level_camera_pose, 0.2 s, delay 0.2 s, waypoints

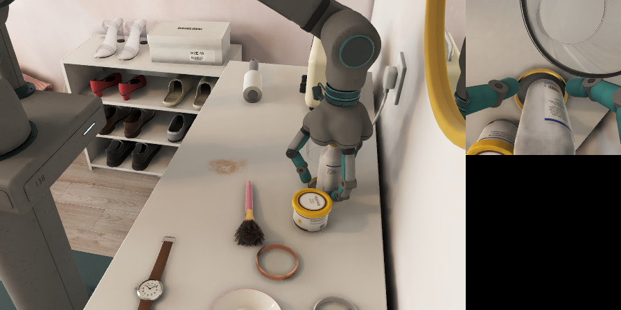R 181 538 649, 0 100 0, 95 0 -31, 65, tips 0 -44 178, 36 20 178, -36 20 178. Camera 568, -1 59 81, 100 2 0
R545635412500600500595500469065t500500500i500500500m500500500

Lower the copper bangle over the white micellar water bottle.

R545633412500600500595500469082t500493501i508505501m493505501
